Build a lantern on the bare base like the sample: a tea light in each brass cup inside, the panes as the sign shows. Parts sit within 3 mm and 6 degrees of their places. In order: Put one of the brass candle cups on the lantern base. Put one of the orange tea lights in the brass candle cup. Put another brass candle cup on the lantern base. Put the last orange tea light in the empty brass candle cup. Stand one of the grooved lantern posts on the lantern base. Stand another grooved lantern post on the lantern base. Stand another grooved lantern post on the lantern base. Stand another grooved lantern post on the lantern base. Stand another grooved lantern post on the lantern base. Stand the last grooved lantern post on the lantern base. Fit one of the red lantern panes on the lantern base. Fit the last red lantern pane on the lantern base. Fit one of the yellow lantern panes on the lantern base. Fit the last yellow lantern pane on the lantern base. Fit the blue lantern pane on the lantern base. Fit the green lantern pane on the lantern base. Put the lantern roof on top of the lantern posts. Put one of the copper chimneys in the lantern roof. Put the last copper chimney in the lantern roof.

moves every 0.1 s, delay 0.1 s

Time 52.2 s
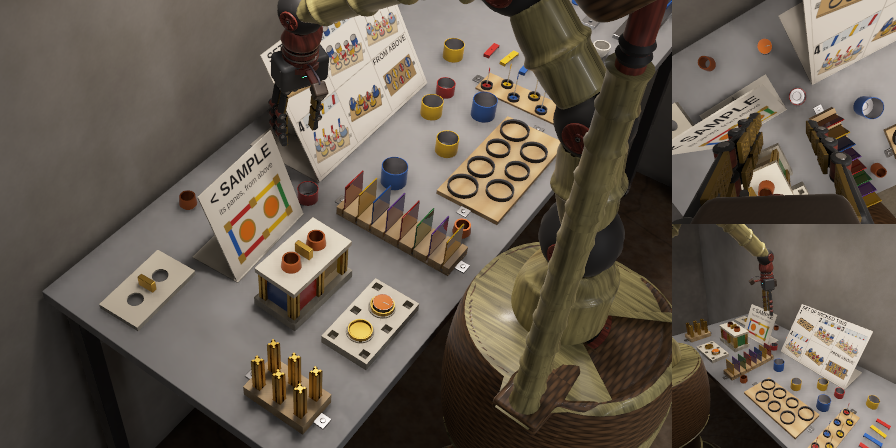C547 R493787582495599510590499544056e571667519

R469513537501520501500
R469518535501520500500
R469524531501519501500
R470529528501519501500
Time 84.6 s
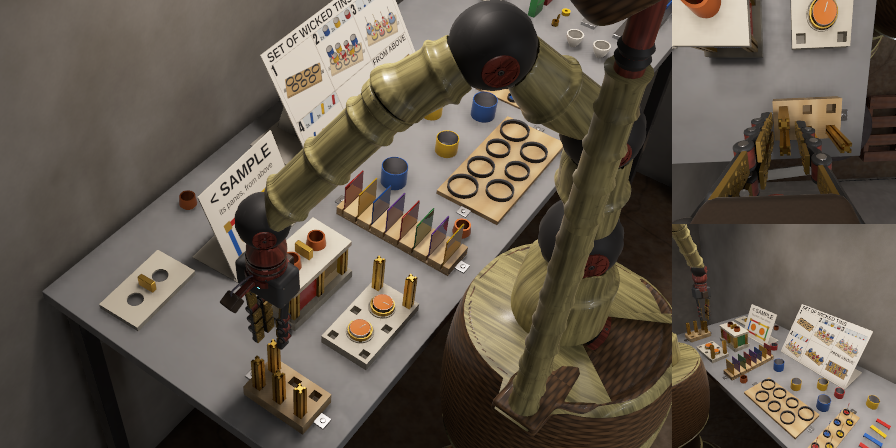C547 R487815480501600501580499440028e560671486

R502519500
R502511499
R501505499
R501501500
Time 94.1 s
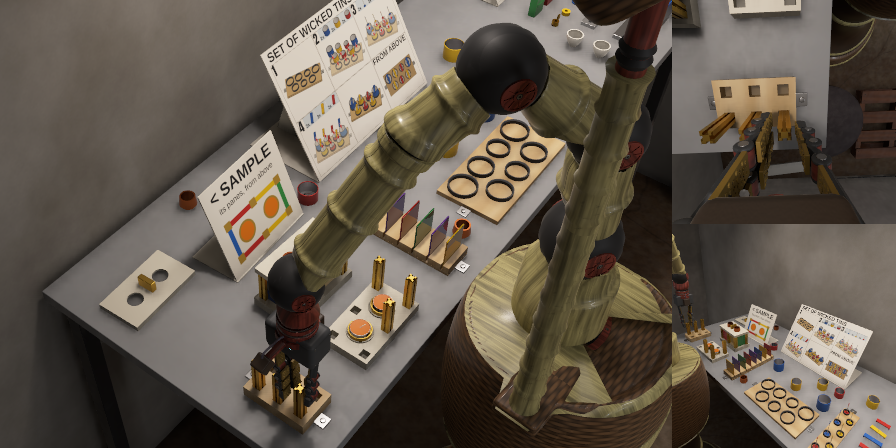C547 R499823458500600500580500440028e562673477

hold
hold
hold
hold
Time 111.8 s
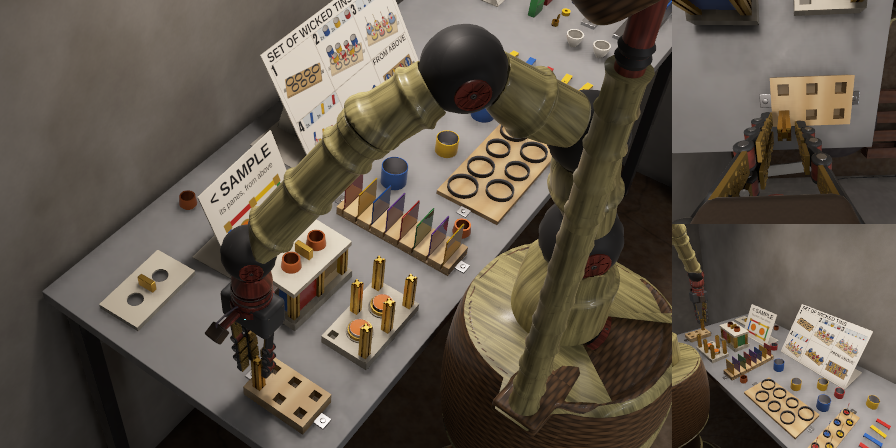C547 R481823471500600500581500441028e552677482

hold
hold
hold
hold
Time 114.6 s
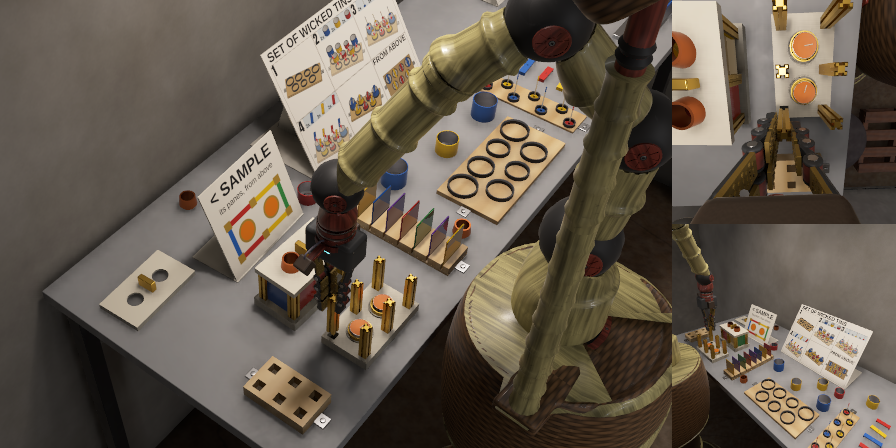C547 R512816500499600500581500441015e578666494

hold
R501499500
R502500501
R502502501
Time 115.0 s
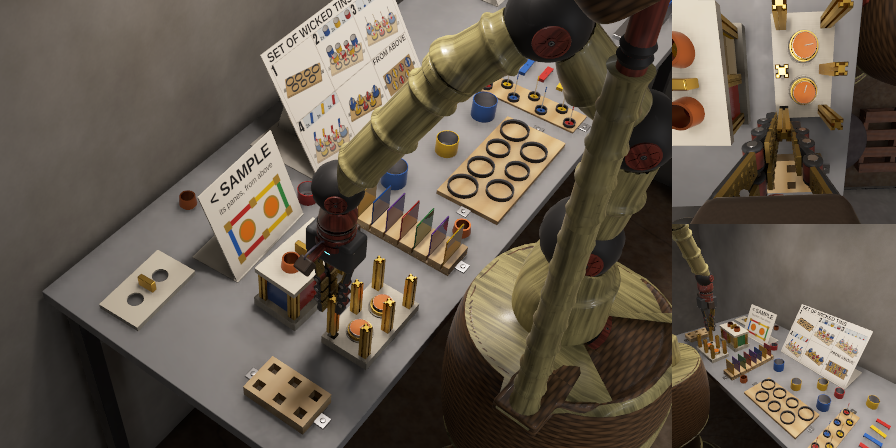C547 R512817500499600500581500441015e577666494

R502503501
R502503500
R502503500
R502504500
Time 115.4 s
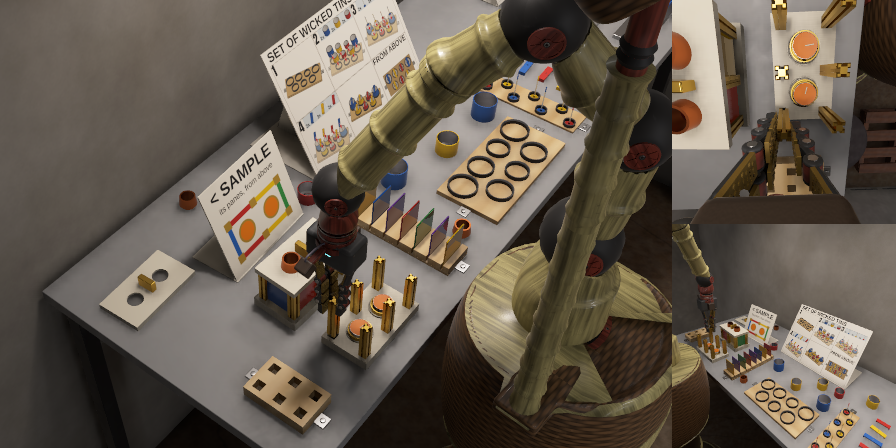C547 R513819500499600500581500441015e576666494

R501504500
R501504500
R502503500
R502503500
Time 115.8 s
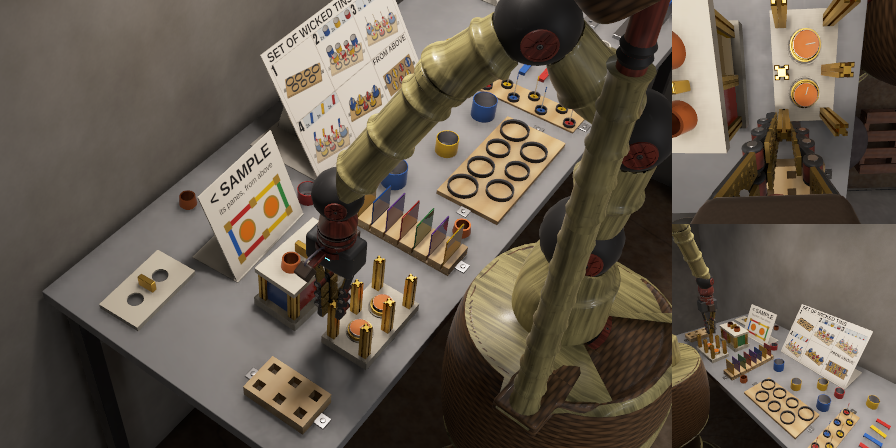C547 R512821500499600500581500441015e574667494

R502504500
R501504500
R501502500
R501501500
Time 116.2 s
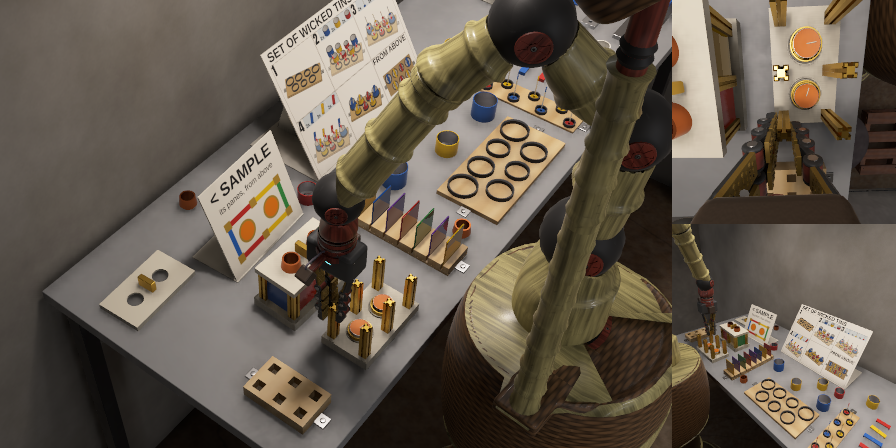C547 R512823500499600500581501441015e573668494

hold
R501498500
hold
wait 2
R502498500
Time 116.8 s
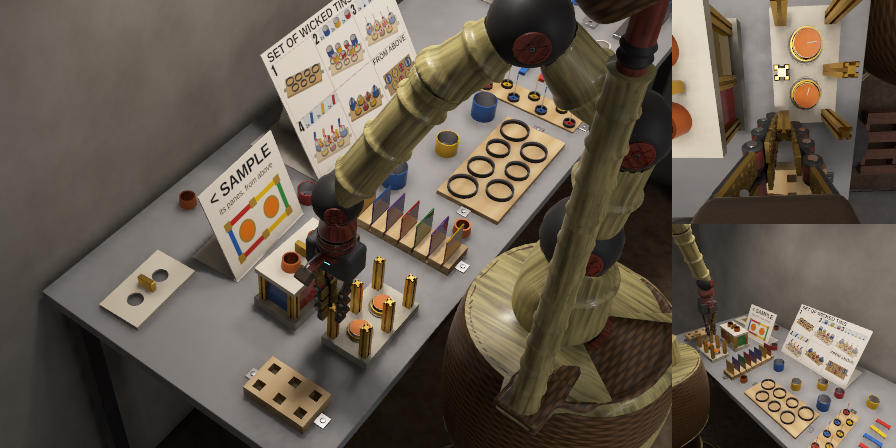C547 R512823500499600500581500441015e572669494

hold
R502499500500500500513
hold
hold
hold
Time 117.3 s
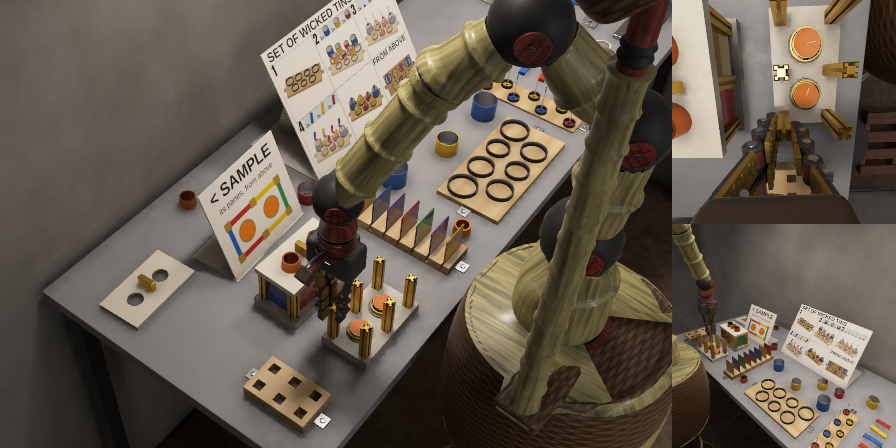C547 R513823500499600500581500441015e572668494

hold
hold
hold
R501496500
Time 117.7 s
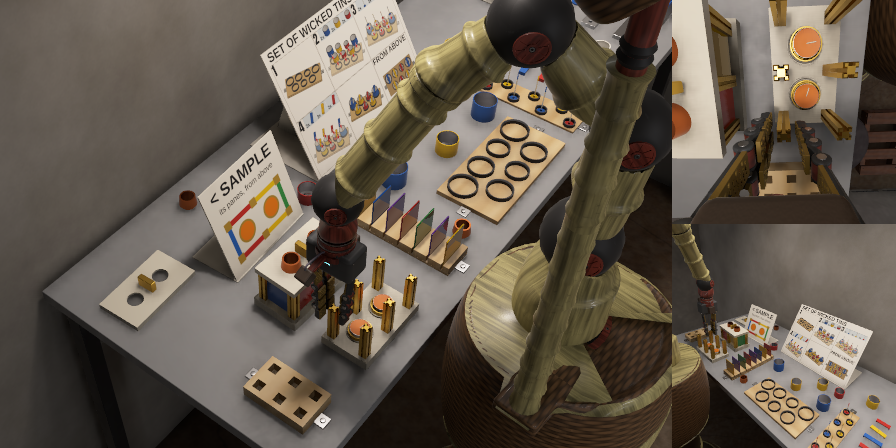C547 R513823500499600500581500441028e572669494

R501492500
R501486500
R502480501
R502479501
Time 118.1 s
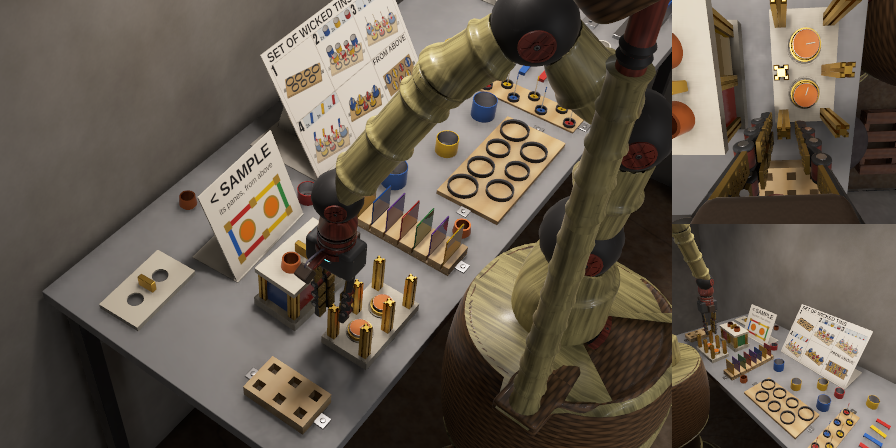C547 R513821500499600500581500441028e574667494

R501483500
R500490500
hold
hold
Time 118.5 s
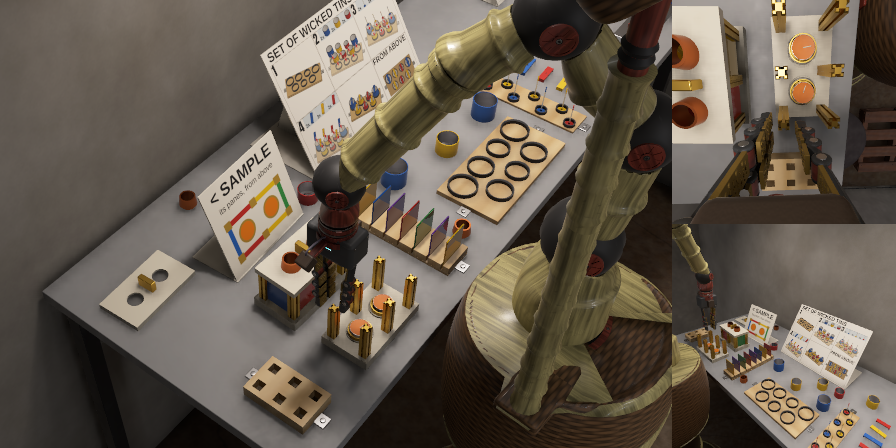C547 R513814500499600500581501441028e579665494

hold
R504494502500500501488
R507489507
R513486519
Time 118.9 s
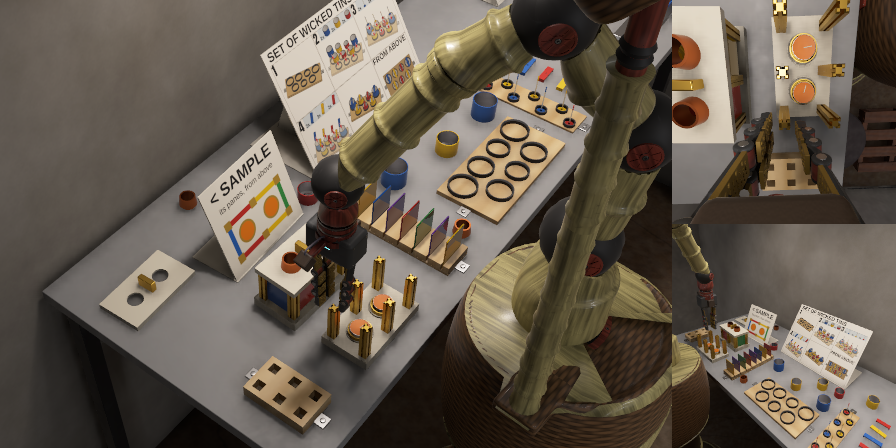C547 R513814500499600500581501441028e580665494

R519487531
R524488541
R527489546501501499500
R528491547
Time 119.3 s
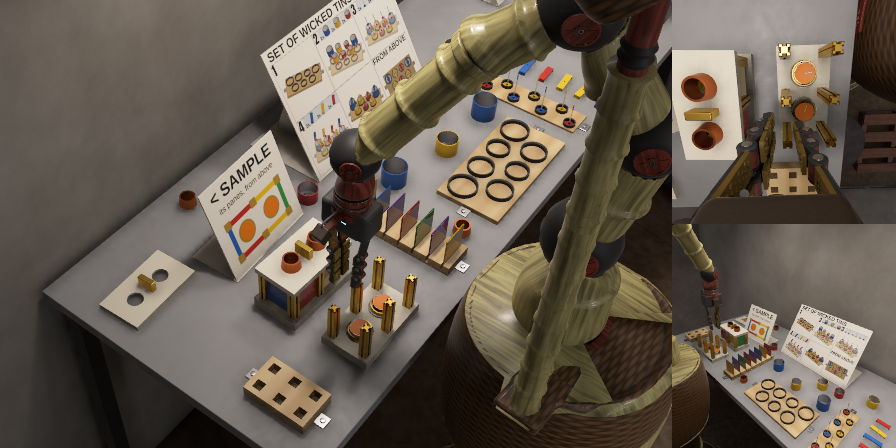C547 R520809512498600499581501441019e589662496

R528493547
R529495547501500499500
R529496548
R529498548501501499500
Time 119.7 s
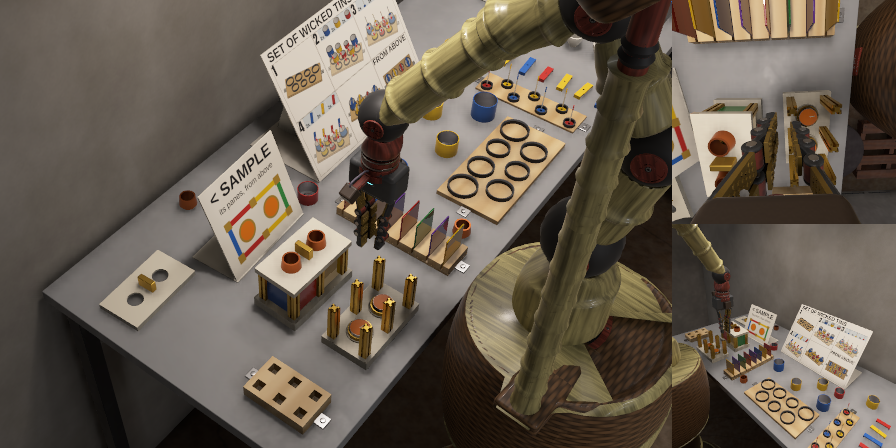C547 R531806531498600499580501440016e595661498

R529500548
R528503547
R526506544
R522510536
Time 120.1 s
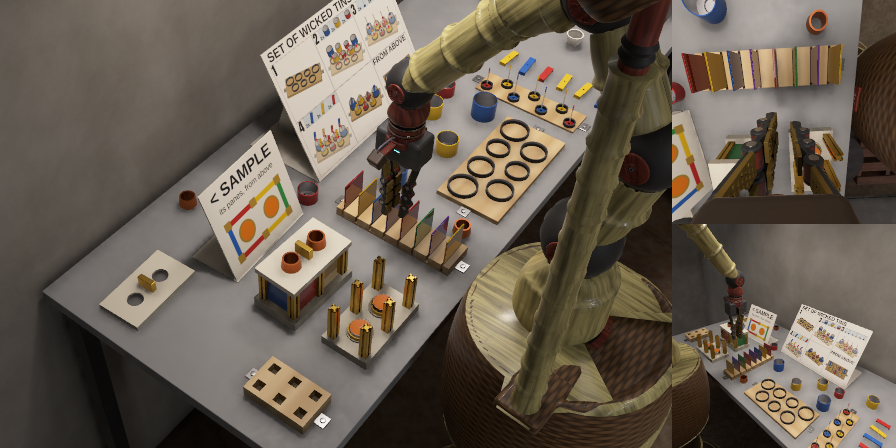C547 R542807551498600498580500439016e595661503

R518513528
R512513517
R506511508
R502507503
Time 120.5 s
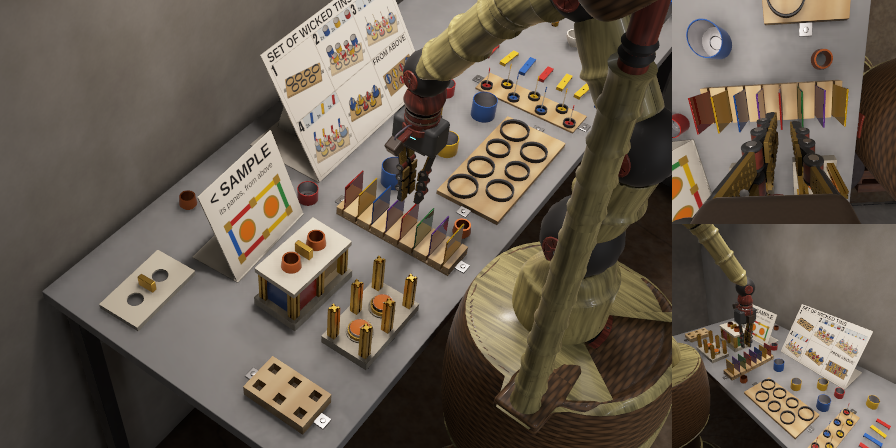C547 R550812563499600499579500439016e593663511

R501504500501500499500
hold
hold
hold
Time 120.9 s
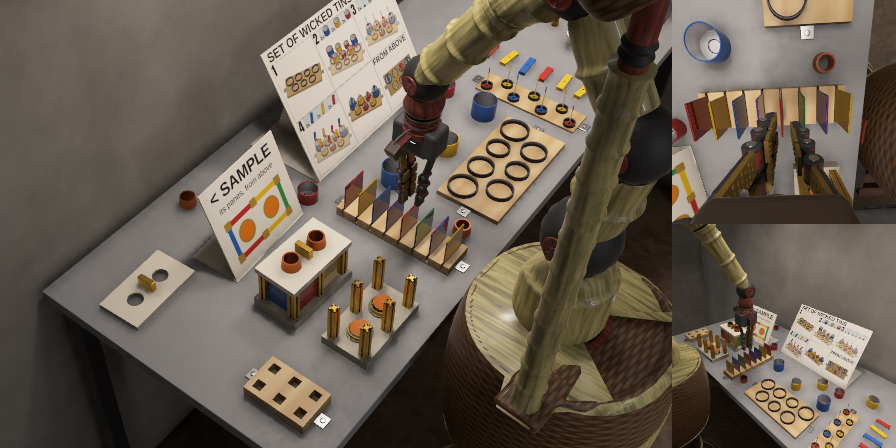C547 R550814563500600500580500439016e591664512

R501504502
R501510503500499500500
R500518503
R500522502
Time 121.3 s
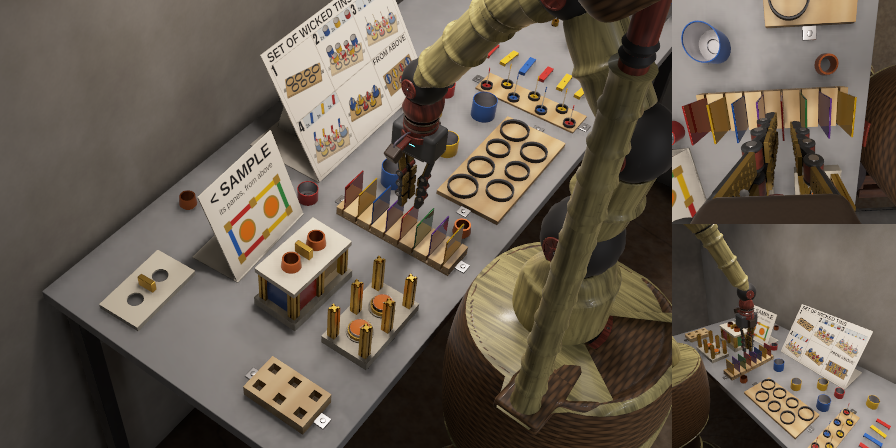C547 R550817564500600500580500440016e590665514

R501521500
R502517499
R501510500
R501506500
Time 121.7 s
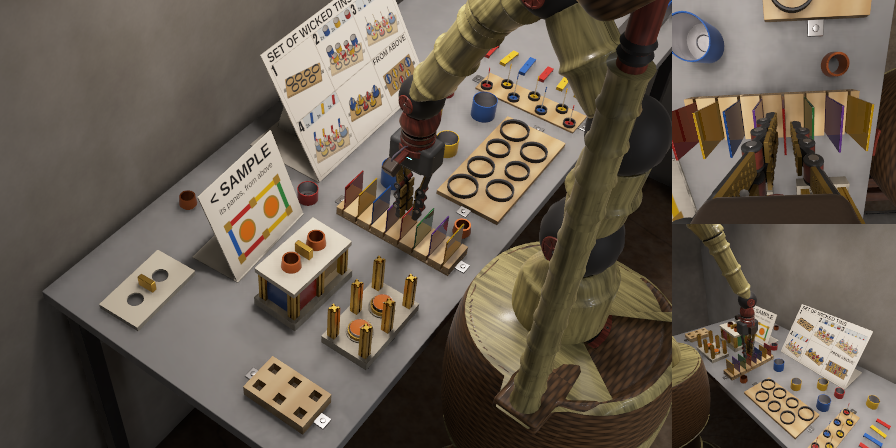C547 R550826565500600499580499440016e585669520

R501502500
hold
hold
R501498499500500501484
hold
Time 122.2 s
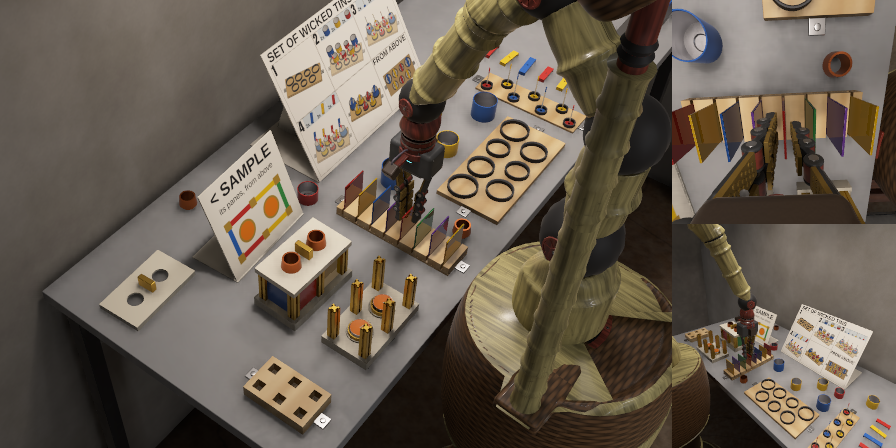C547 R550827565500600500580500440016e584670521

hold
R501499500
hold
hold
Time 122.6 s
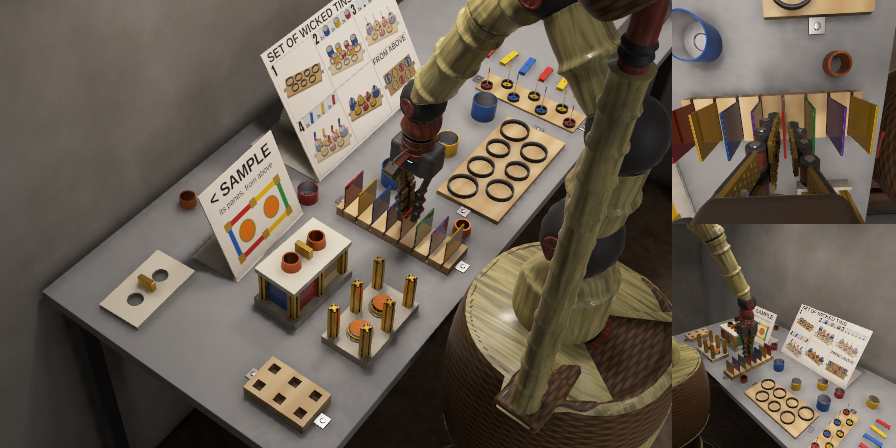C547 R550827565499600500580500440007e584670521

hold
hold
hold
hold
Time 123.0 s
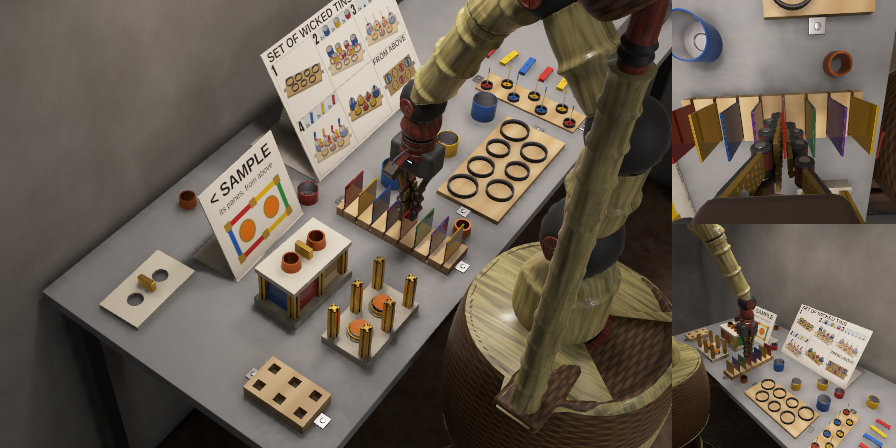C547 R550827565499600500580500440002e584670521

R501498500
R501494500
R501489500
R501480499
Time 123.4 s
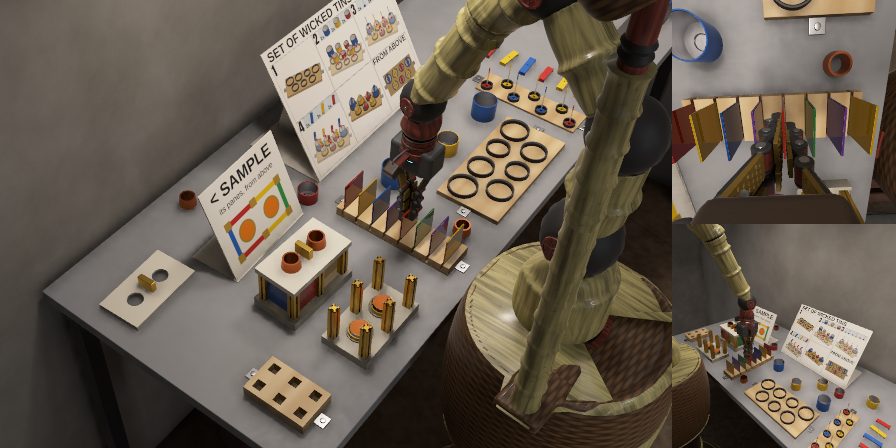C547 R550827565499600500580500440002e585670521

R501472499
R500460498
R499454493500500499500
R495458478
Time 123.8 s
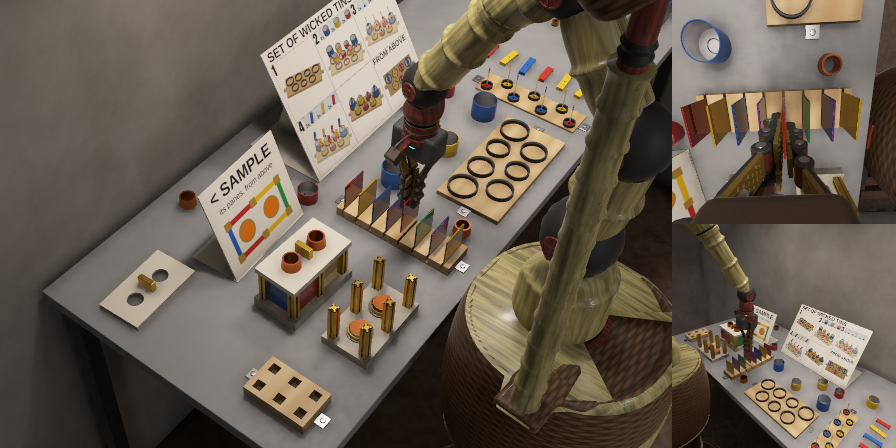C547 R550816564499600500580501440002e590665513

R491467463501500498500
R489477452
R487483449501500499500
R487489448501500499500
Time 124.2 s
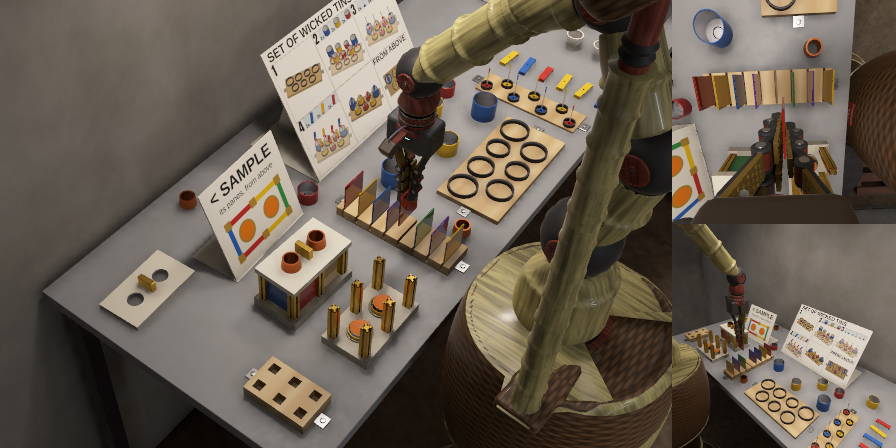C547 R546802551501600503580501440002e600660499

R487491448501500499500
R488493447500500499500
R488493447500500499500
R488495446500500499500
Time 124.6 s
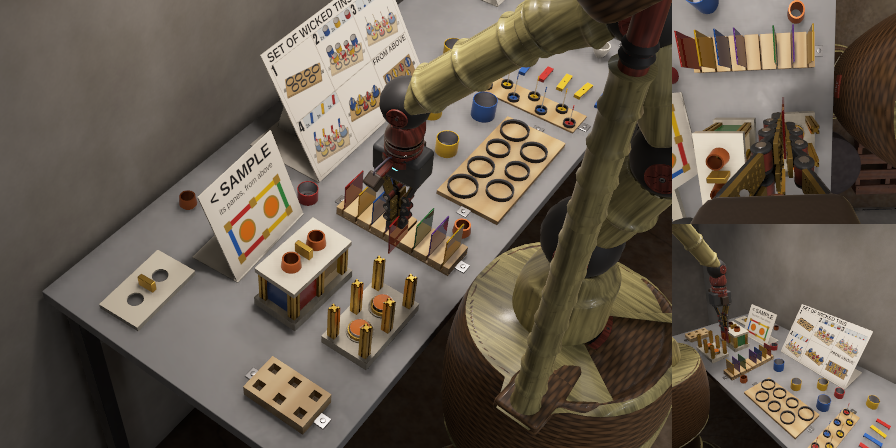C547 R540798530503600506580501440002e607659492

R487497447500500499500
R488500449
R489501453499500499500
R492504462
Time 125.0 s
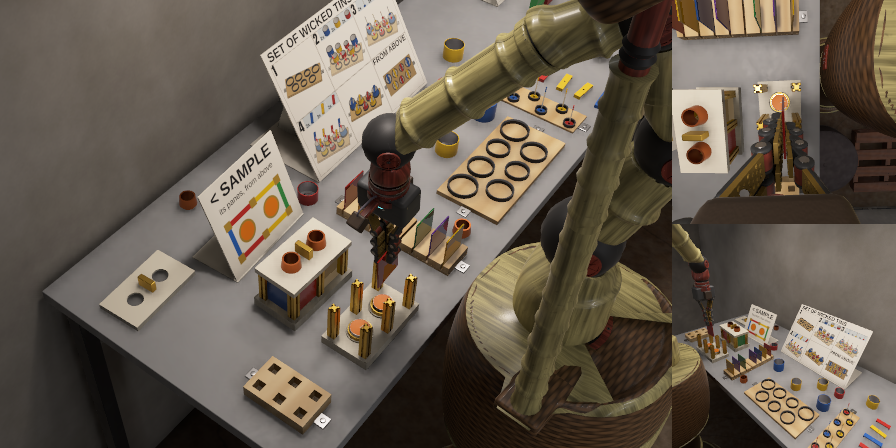C547 R534797508505599509580501440002e607659491

R494507471499500500500
R497508484
R500507494
R502505499
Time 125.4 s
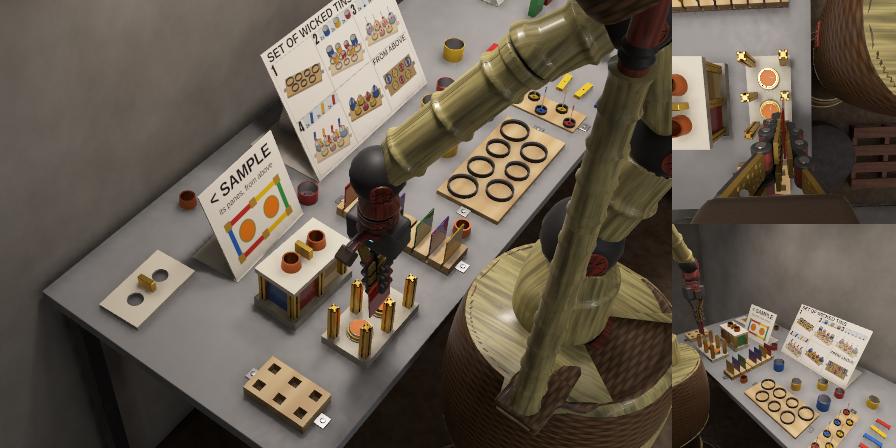C547 R531800496506599509580501441002e602659491

R502503500
hold
hold
hold
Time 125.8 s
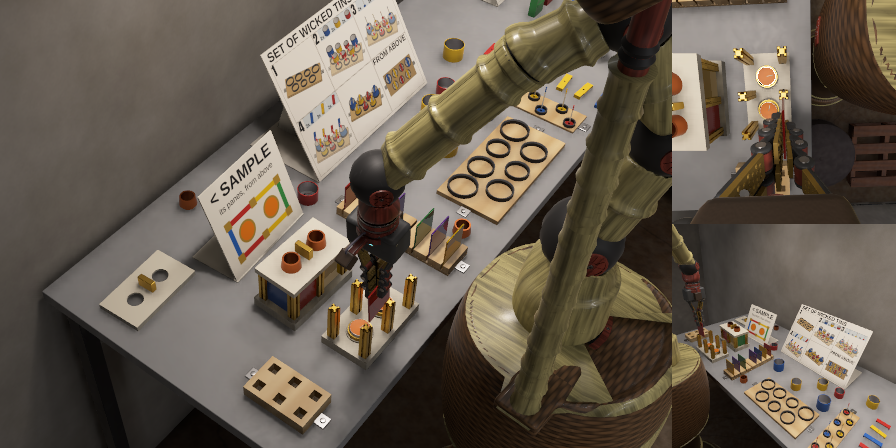C547 R531802495506600508580500440002e601660491

hold
R502500499
R502502499
R502503499
R501502500
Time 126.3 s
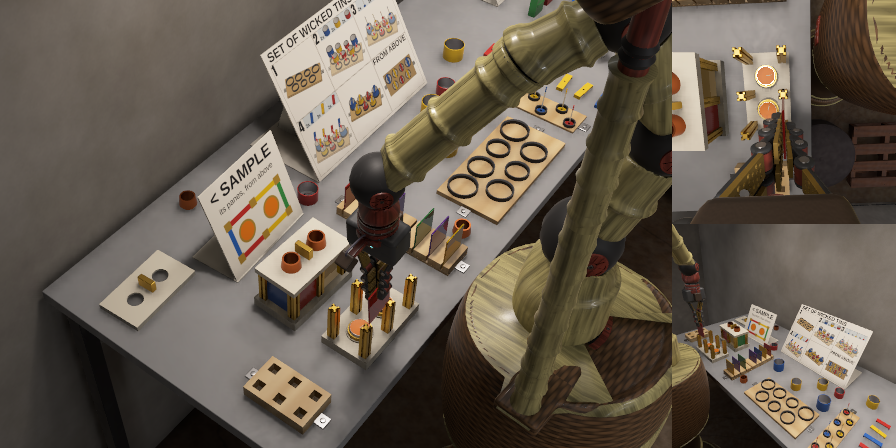C547 R531803495506599508580500440002e600660491

R501501500
R501501500
R500502499
R500502498
